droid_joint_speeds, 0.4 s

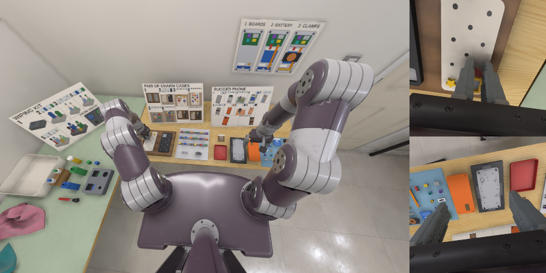R joints 11 15 26 123 0 16 -11, 336 -241 1050, 0 0 -100, 0 100 0, 94. L joints 34 71 16 65 1 27 -36, 449 447 847, 0 -1 -100, 2 100 -1, 16. Torso joints 851. Base. Camera 8 5 1709, 48 3 -88, 6 -100 0

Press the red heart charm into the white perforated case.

[-0.01, 0.01, 0.00, -0.01, -0.01, 0.01, 0.01, 0.00, 0.00, 0.10, -0.02, -0.09, 0.00, 0.01, 0.00, 1.00, 0.000, 0.000, 0.000, 0.000]
